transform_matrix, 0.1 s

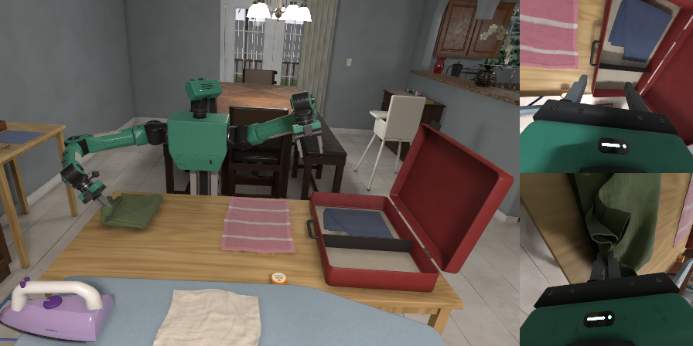R 567 -334 842, 1 64 -77, 0 77 64, 7. L 604 541 1173, 14 27 -95, -3 96 27, 71. Base. Camera 1878 300 1633, -91 3 -41, 0 100 6
right matrix: -1.000 -0.002 0.008 0.567 0.004 0.771 0.637 -0.334 -0.007 0.637 -0.771 0.842; gripper: 0.007
left matrix: -0.990 -0.027 0.138 0.604 0.012 0.962 0.272 0.541 -0.140 0.271 -0.952 1.173; gripper: 0.071
base: 0.000 0.000 0.000

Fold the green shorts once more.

right matrix: -1.000 -0.002 0.008 0.566 0.004 0.770 0.638 -0.334 -0.007 0.638 -0.770 0.840; gripper: 0.004
left matrix: -0.990 -0.027 0.139 0.604 0.012 0.962 0.271 0.541 -0.141 0.270 -0.952 1.173
